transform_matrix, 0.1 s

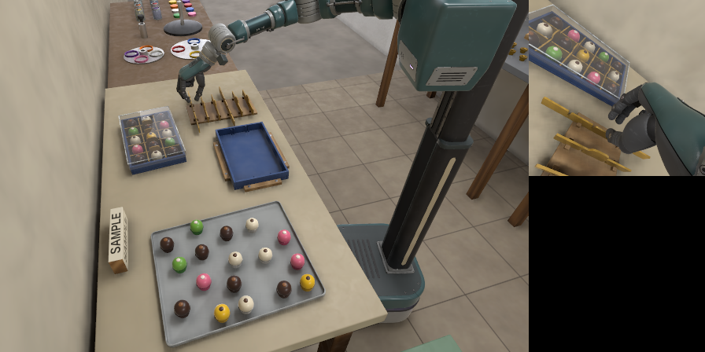R 717 -207 926, 9 3 -100, 96 25 9, 13, tips 15 33 124, 23 60 125, 6 62 126, -10 40 66, -21 39 60. Base. Camera 507 874 1559, -3 -73 -68, -100 3 0
matrix: -0.253 0.964 0.086 0.717 0.967 0.252 0.029 -0.207 0.006 0.090 -0.996 0.926; gripper: 0.013; thumb: 0.015 0.033 0.124; index: 0.023 0.060 0.125; middle: 0.006 0.062 0.126; ring: -0.010 0.040 0.066; little: -0.021 0.039 0.060
base: 0.000 0.000 0.000

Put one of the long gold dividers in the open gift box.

matrix: -0.253 0.964 0.085 0.718 0.967 0.252 0.029 -0.208 0.006 0.090 -0.996 0.923; index: 0.023 0.061 0.125; middle: 0.007 0.061 0.125; little: -0.021 0.038 0.060
